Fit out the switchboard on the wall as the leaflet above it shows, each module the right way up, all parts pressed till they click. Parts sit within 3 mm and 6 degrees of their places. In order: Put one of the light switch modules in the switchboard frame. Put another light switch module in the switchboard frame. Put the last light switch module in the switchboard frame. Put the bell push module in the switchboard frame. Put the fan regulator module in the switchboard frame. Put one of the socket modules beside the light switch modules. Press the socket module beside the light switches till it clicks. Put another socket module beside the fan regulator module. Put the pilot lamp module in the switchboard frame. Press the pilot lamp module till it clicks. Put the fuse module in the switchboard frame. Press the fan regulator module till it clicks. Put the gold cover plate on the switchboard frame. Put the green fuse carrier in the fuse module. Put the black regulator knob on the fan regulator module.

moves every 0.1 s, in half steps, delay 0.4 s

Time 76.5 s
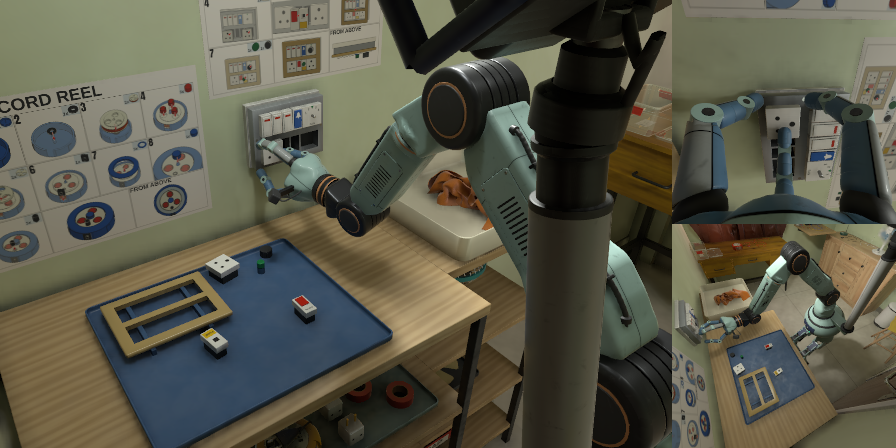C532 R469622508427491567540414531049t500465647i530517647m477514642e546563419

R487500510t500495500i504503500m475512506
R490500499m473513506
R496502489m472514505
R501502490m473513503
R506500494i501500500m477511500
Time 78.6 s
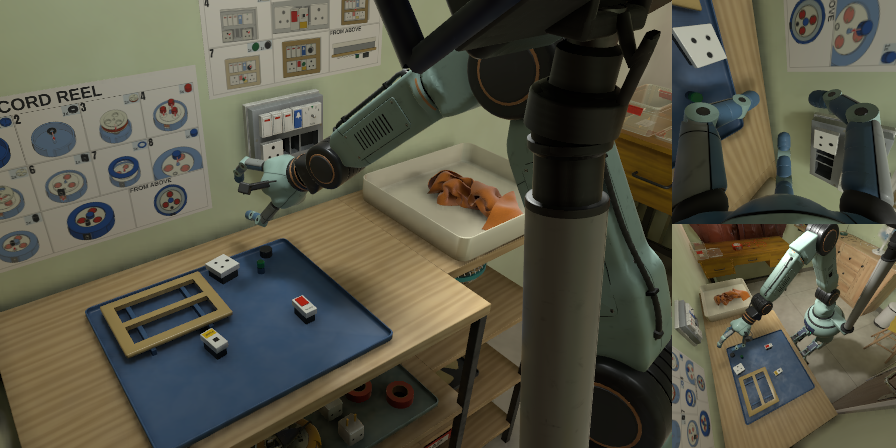C532 R464629480441559555512440579064t500460647i535520647m465520647e553544397

R471524483464514471500
R473526486467512473500
R475528489472510477500
R477532488475512478500
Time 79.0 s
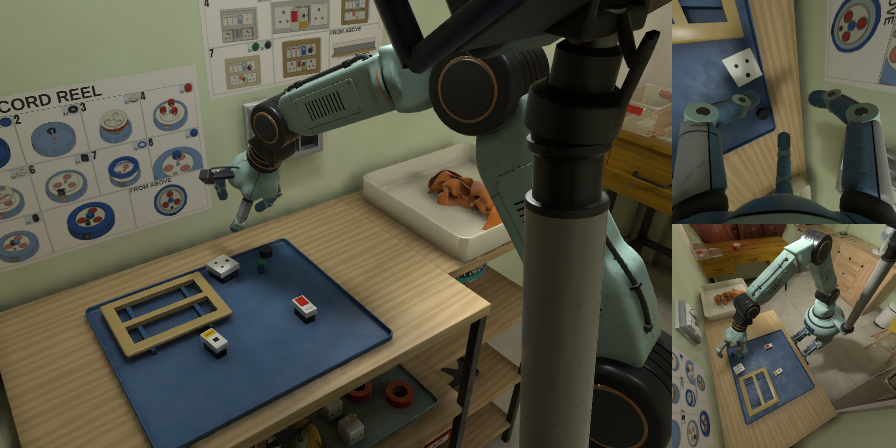C532 R458634475465587534509466594064t500460647i535520647m465520647e543552402

R479534492480510482500
R481538493483508484500
R487540494488504488500
R492540495493502492500
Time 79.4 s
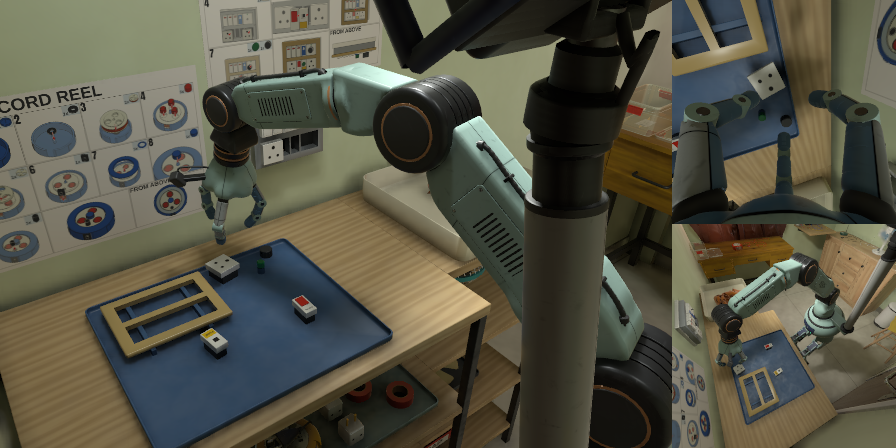C532 R452640471486598514514488598064t500460647i535520647m465520647e529568410

R496524498
hold
R500500500
hold
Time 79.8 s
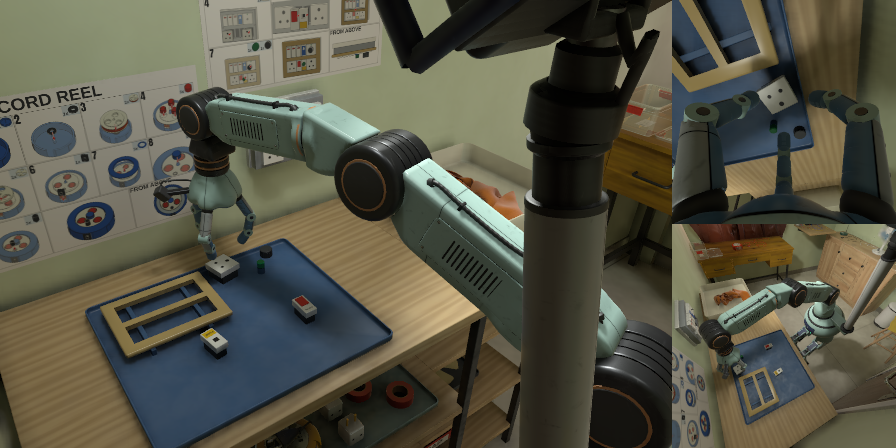C532 R449648469498600502519499598064t500460647i535520647m465520647e518588416

hold
R499512498498500501500
R500522496
R499524498
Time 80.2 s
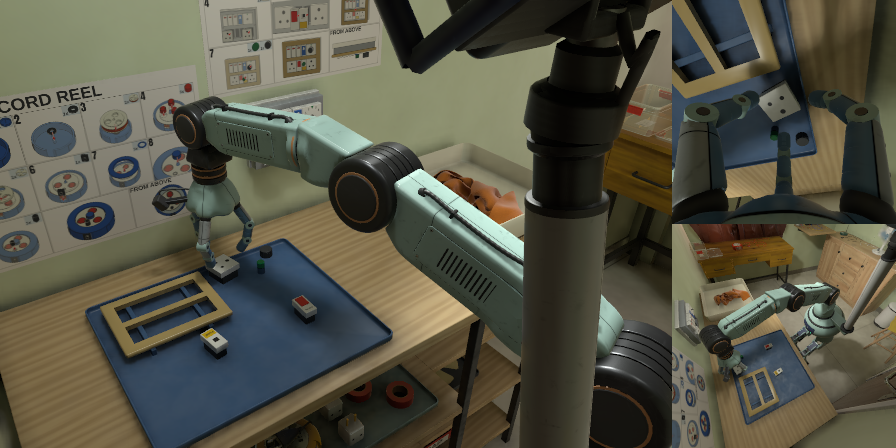C532 R448651469500600500519500598064t500460647i535520647m465520647e517591416

R500520500
R500516500
R500510500
R500506500
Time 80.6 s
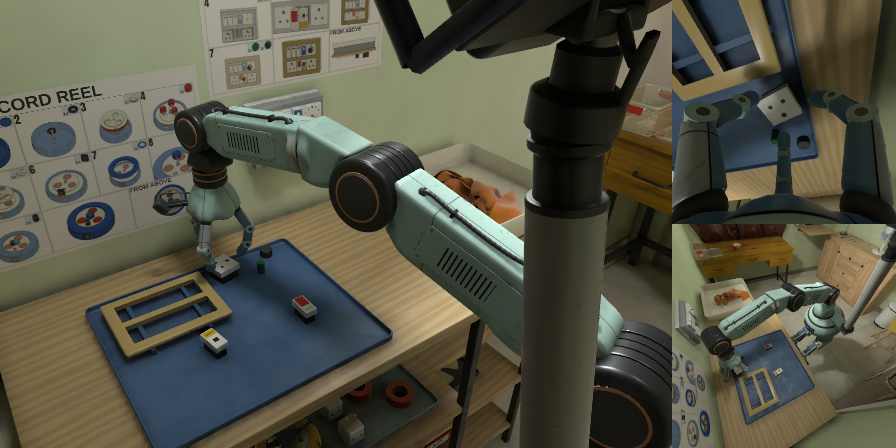C532 R448654468499600500519501598064t500460647i535520647m465520647e517590416

hold
hold
hold
hold
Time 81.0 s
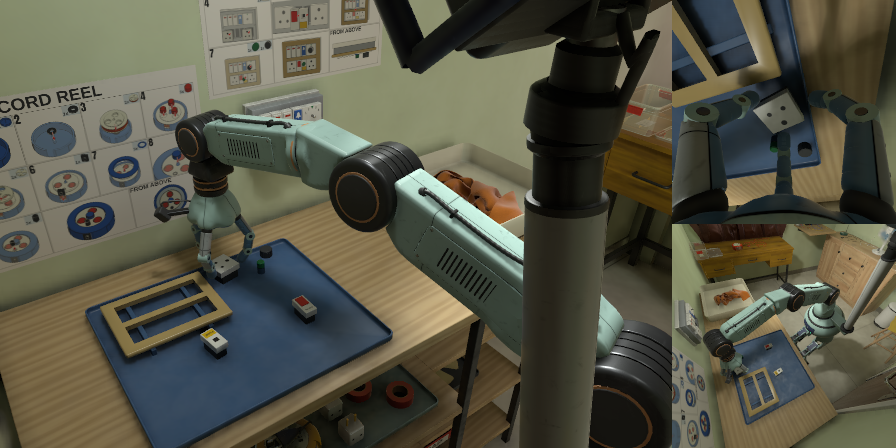C532 R448657468499600500519501598064t500460647i535520647m465520647e517591416

Rt500512500i490494500m511494500
hold
Rt500512500i489494500m511494500
Rt500501500i492496500m502498499
Rt500509497i492495496m511491495
Rt500517493i484491491m521484489
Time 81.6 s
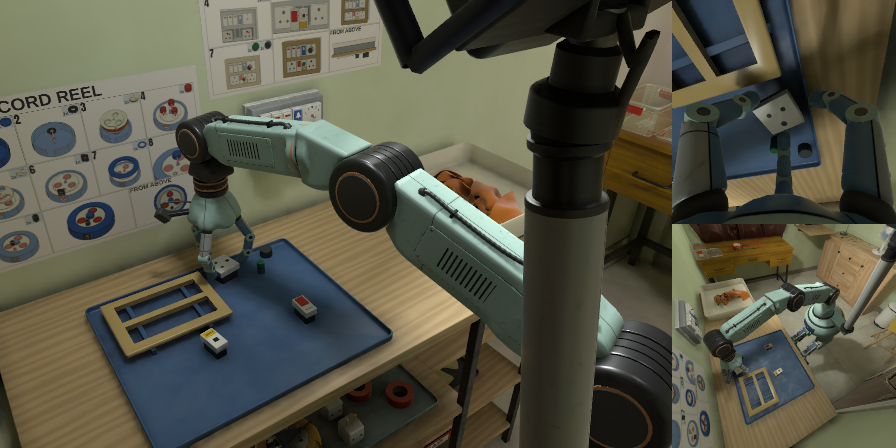C532 R448658468499600500519500598059t500463647i533519647m467519647e517591416

Rt500524489i478488486m528481484
Rt500523490i480489489m527481485
Rm527480485
Ri481490490m526479485
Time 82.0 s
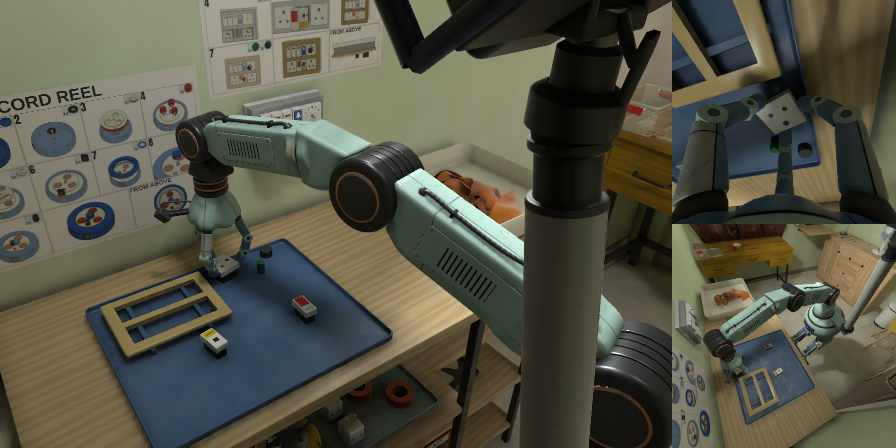C532 R448658468499600500519500598044t500468647i522513646m472518647e517591416

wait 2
R507474503502498503500
R516450507506496506500
R528442511511488510500m526478485
R535446516515482514500
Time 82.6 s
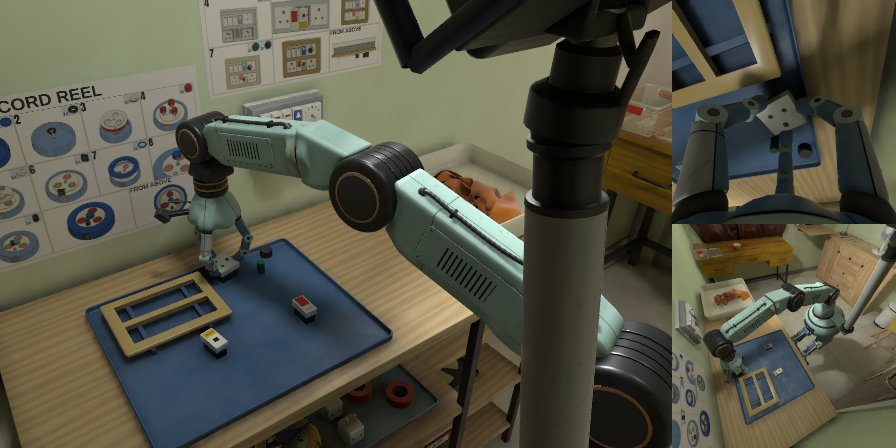C532 R448658468499600500519500598040t500470646i520512644m474518646e517591416

R543454521519478516500
R548460522525474518500i482491491m525477485
R548464522531470516500
R549466524535468516500
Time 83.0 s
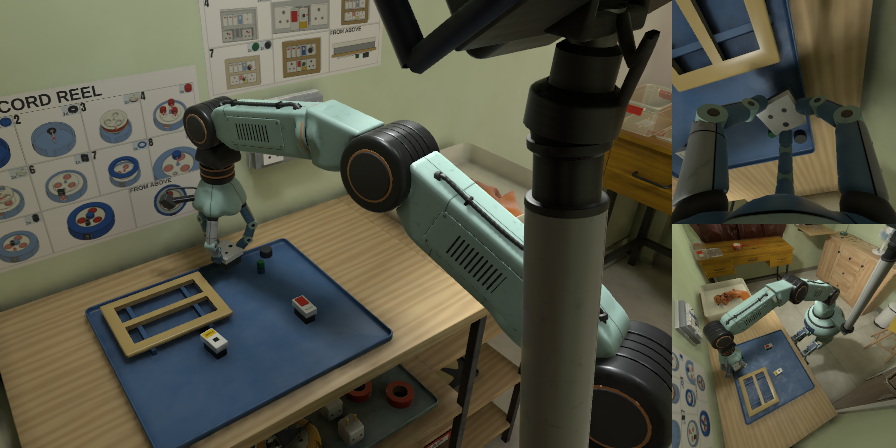C532 R451649470495600504514497599040t500470646i520512644m474518646e522580414

R553470526541466517500
R560472529547466516500
R558474530552466513500
R556474531559462513500
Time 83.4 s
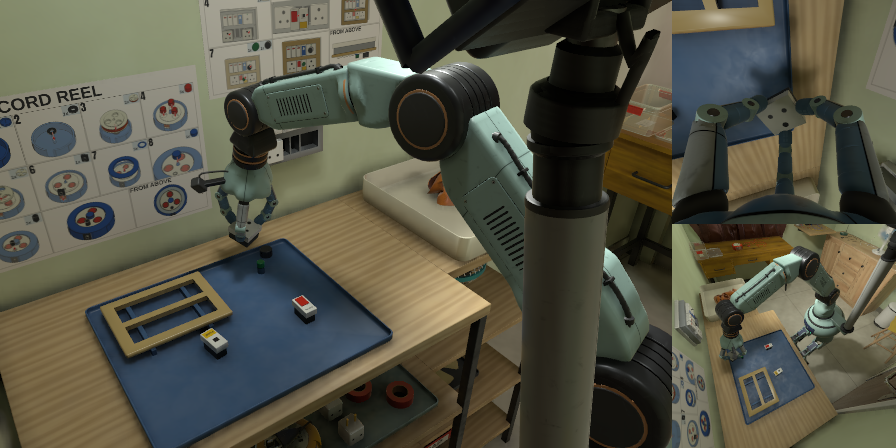C532 R461640475480596520497479598040t500470646i520512644m473518646e537560408

R562476537568464508500
R567478546574470502500
R571478555579476499500
R574478568584482496500
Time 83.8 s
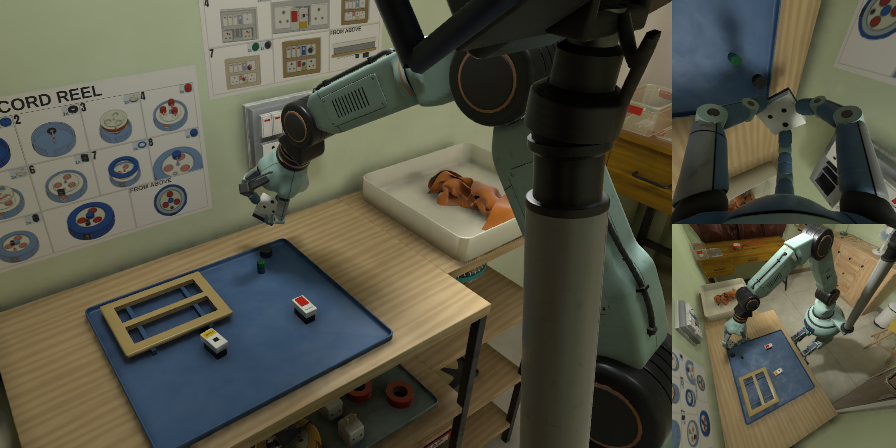C532 R472634482461581543477446581040t500470646i520512644m473517646e551546400

R571478586590490490500i483491492m525477485
R560482599589496488500
R529490590564500494500
R498496571538500501500
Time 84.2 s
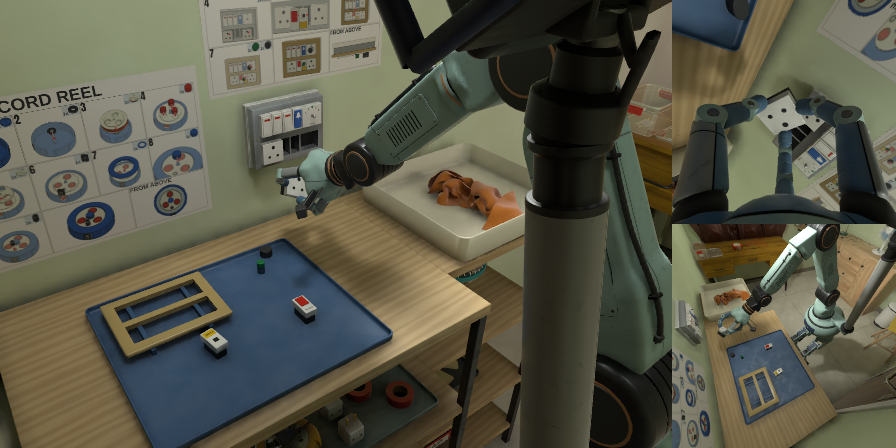C532 R486628493445548568465413534040t500470646i520512644m473517646e559542397

R488498542518500503500
R491500520i484491493m525477485
R494500509
R494500506500502500500
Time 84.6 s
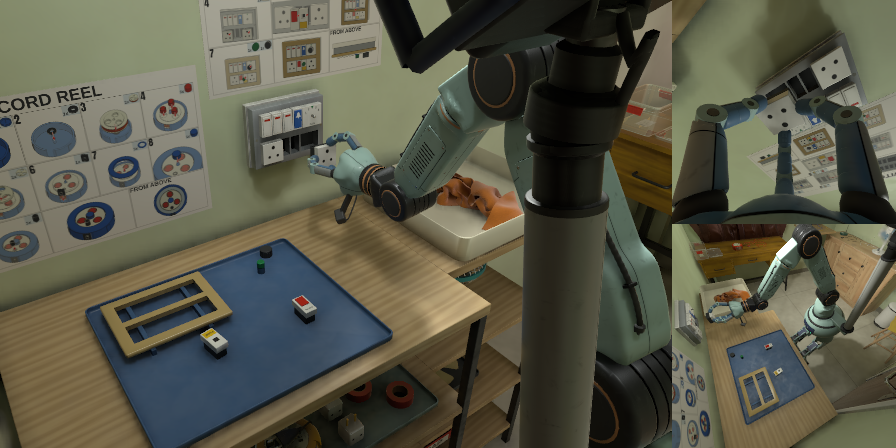C532 R498623512443507582458412478040t500470646i519512644m473517646e557551412

hold
R499500503
hold
hold
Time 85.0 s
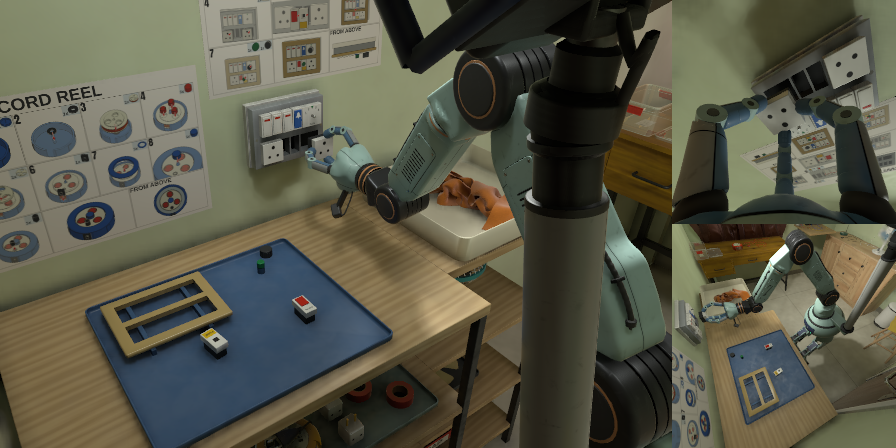C532 R496622518442500582459413471040t500470646i519512645m473517646e555556417

Rt500523490i485492493
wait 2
R497502502501502502500
R493504504502502503500
R491502508502502503500
R489500513i486492494m525476485
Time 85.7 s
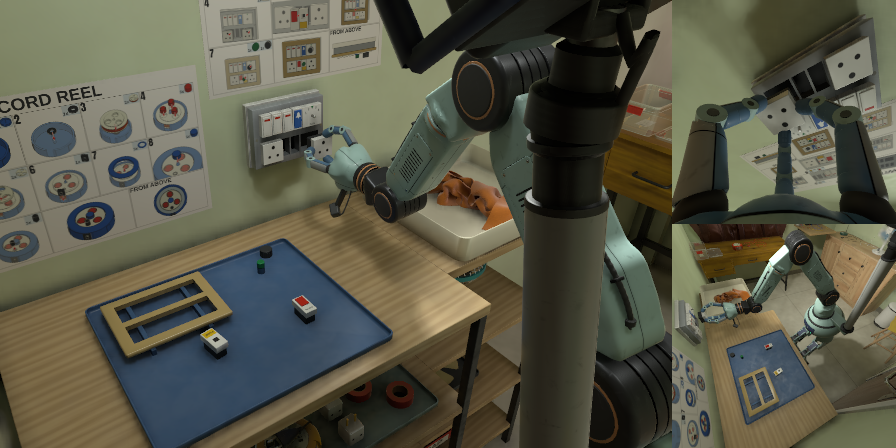C532 R495622518443500582459413472040t500470646i519512645m473517646e554556417

R489498516
R489500516
R491500512
R492500510
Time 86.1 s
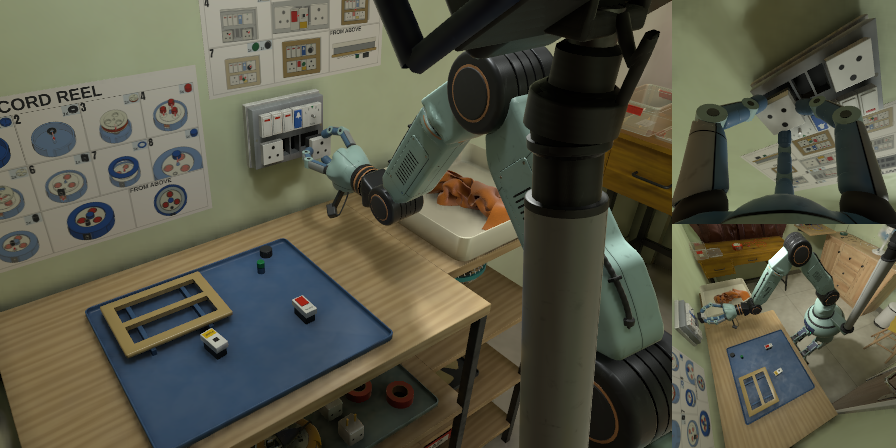C532 R494623519444498583460413471040t500470646i519512645m473517646e553557418

R494500509
R495500510
hold
hold
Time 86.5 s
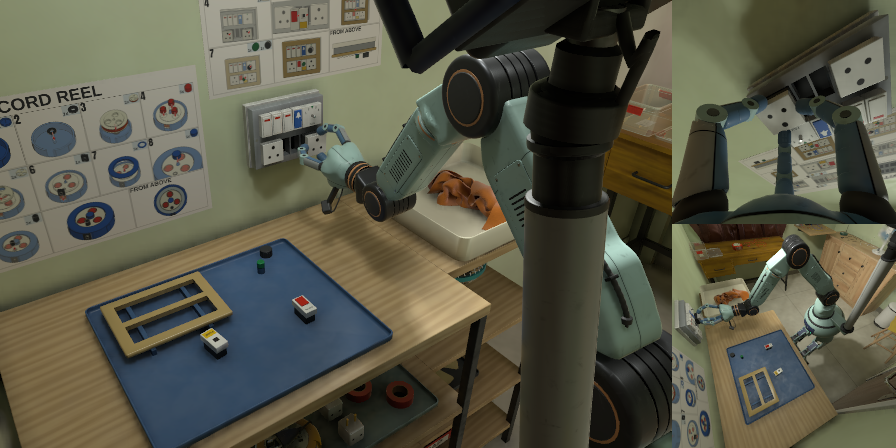C532 R492623523444498583460413471041t500470646i520512645m473517647e552559420

Ri487492494m525476484
hold
hold
R496500505
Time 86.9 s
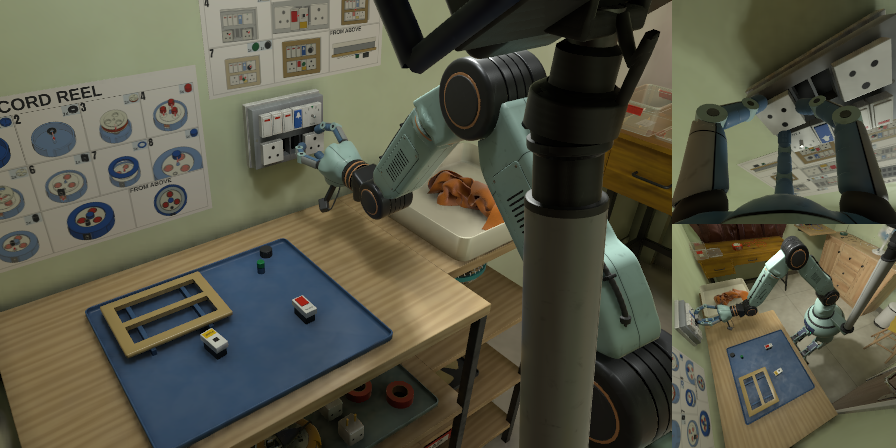C532 R491623525444498583460413471041t500470646i520512645m473517647e551560420

R492500510
R489500513
R489500513i488493495
R489500513
R488500519
R486500520t500522491i481489488m528483486
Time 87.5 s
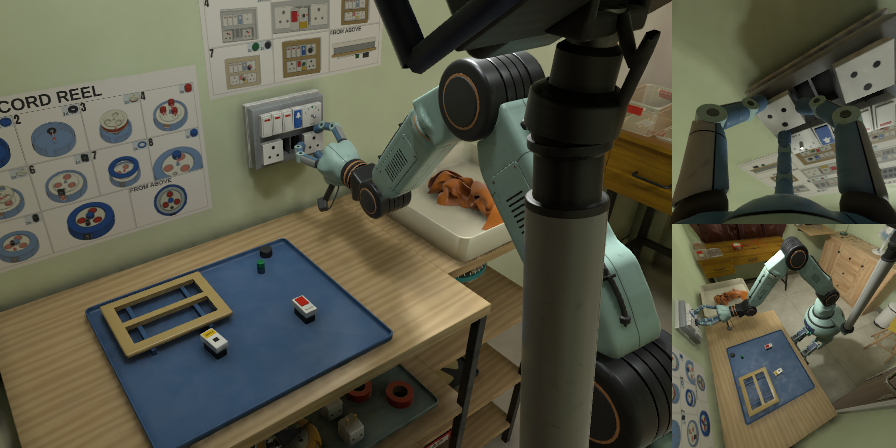C532 R490622526444498583460413471041t500470646i520512645m473517646e551561421

R485500521
hold
hold
hold
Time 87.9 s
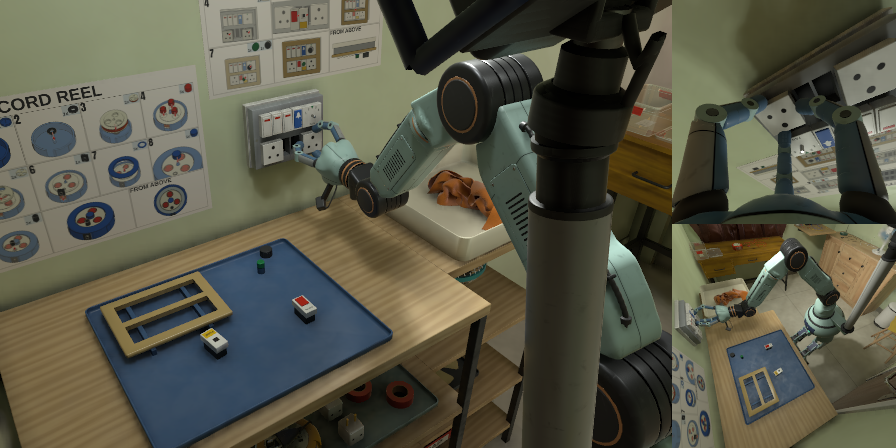C532 R489623526445498583460413471040t500470646i520512645m473516646e551562422

hold
hold
R492498510t500511497i490494496m514491495
R498498504t500499500i499500500m501500500
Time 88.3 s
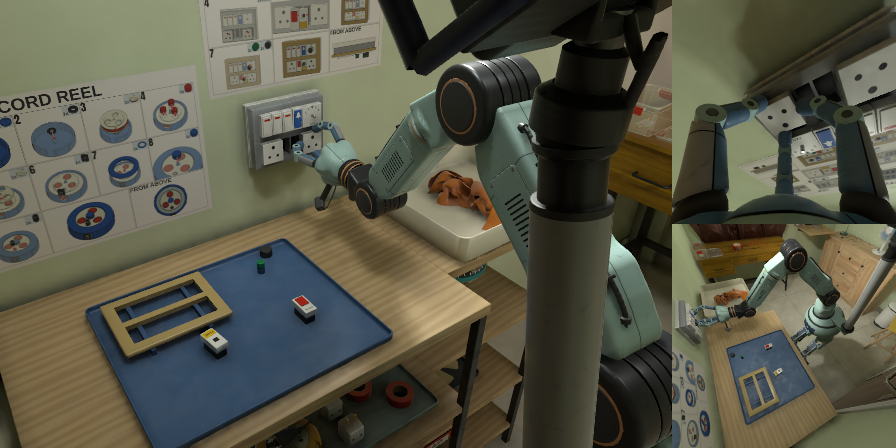C532 R489623527446497584461412471040t500470646i520512644m473517646e550563422

R498500501t500498500i502501500m498501500
R500498500t500497500i503501500m498502500
R502498499
R504498495
R506498491t500501500m498502500
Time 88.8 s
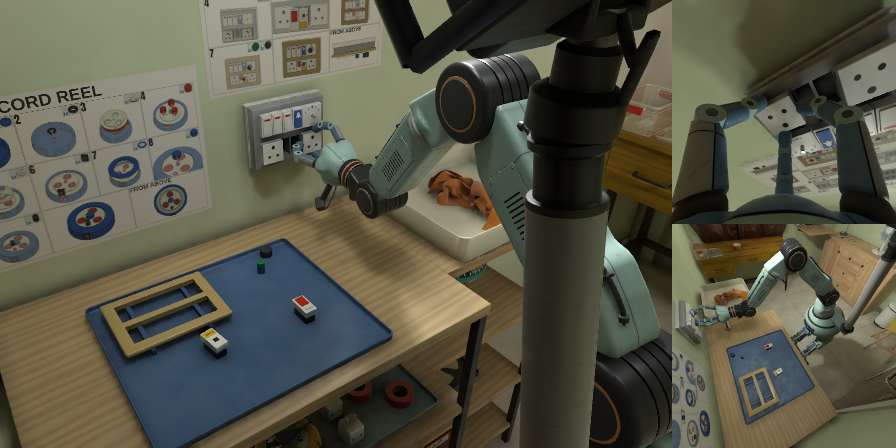C532 R489623526445497584461413471042t500469646i520513644m472517646e550562422

R509500488t500501500
R513502483
R516500476
R521500462497500495500t500499500i504503501m501499500
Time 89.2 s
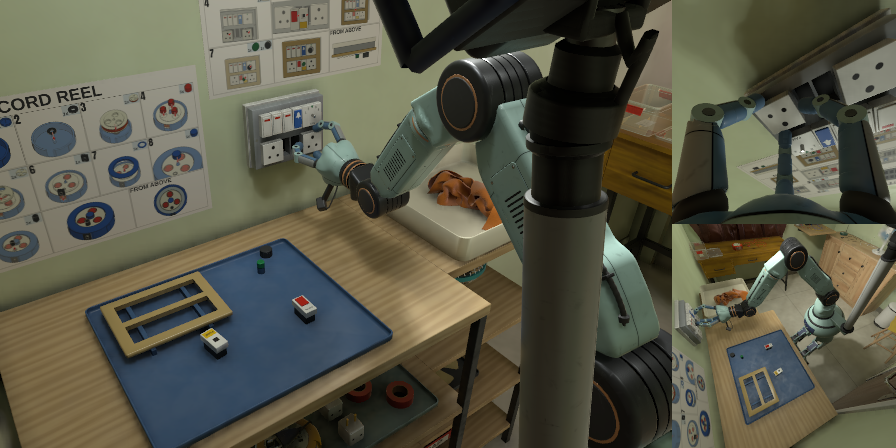C532 R490623526445498583460413471046t500467646i523514644m471518646e551561421

R525498445493500485500t500498500i506503501m500498500
R525496422492500463500i506503502
R520498402491498442500
R512498397494490431500
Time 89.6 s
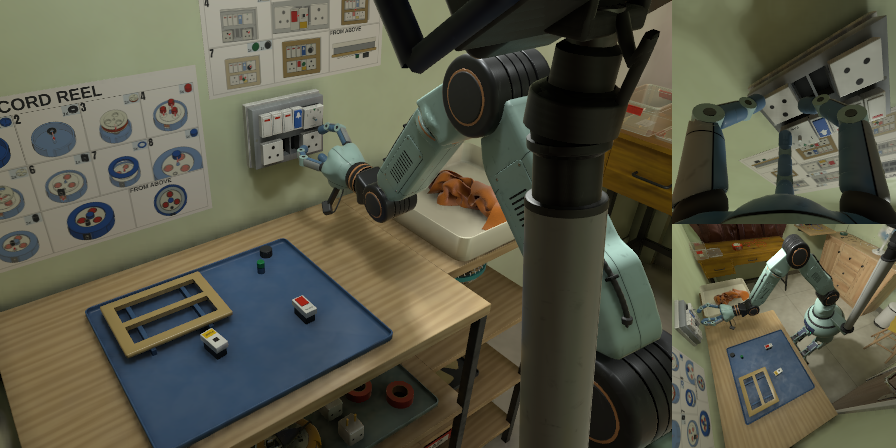C532 R493623521444499583460413472047t500468646i523514644m470519646e552559419

R502500403494482429500t500499501i502501501
R497504413495476430500
R493504418496470432500
R493504430495468442500
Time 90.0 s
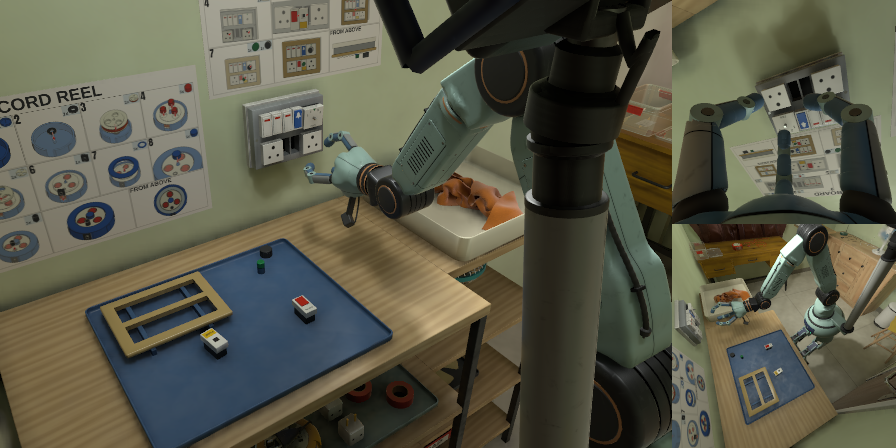C532 R498623503447520582435429475052t500466646i529517646m470517646e558547405

R493506439494470448500
R492508440494464448500
R485510429491452447500
R483510426488444449500
